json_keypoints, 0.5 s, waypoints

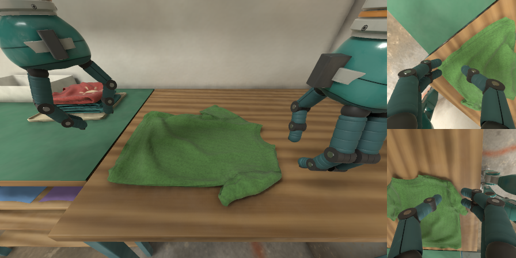R 350 -181 114, 9 -4 -100, -99 7 -9, 36, tips 0 -27 145, 12 26 146, -12 26 147. L 424 202 135, 8 -3 -100, 77 -63 8, 37, tips 0 28 146, 12 -27 147, -12 -26 147. Base. Head 0 36. Camera 196 0 259, 81 0 -58, 0 -100 0
{"right": {"points": [339.9, -176.4, 233.2, 378.4, -182.8, 116.3, 322.3, -178.6, 111.2], "thumb": [0.0, -27.5, 145.4], "index": [11.5, 26.0, 146.5], "middle": [-11.5, 26.2, 146.6]}, "left": {"points": [414.0, 205.7, 254.1, 445.5, 183.9, 136.9, 401.8, 220.0, 132.3], "thumb": [0.0, 27.5, 145.5], "index": [11.5, -26.6, 146.8], "middle": [-11.5, -26.3, 146.8]}, "base": [0.0, 0.0, 0.000], "head": [0.002, 0.621]}

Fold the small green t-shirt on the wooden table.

{"right": {"points": [329.7, -131.3, 205.8, 368.4, -132.5, 88.7, 311.8, -132.1, 83.8], "thumb": [0.0, -28.1, 145.2], "index": [11.5, 26.2, 147.0], "middle": [-11.5, 26.6, 146.4]}, "left": {"points": [354.8, 175.8, 211.3, 392.7, 172.3, 94.0, 336.0, 177.4, 89.4], "thumb": [0.0, 28.0, 145.7], "index": [11.5, -26.5, 146.8], "middle": [-11.5, -25.9, 146.7]}, "base": [-0.1, 0.0, 0.000], "head": [0.003, 0.620]}
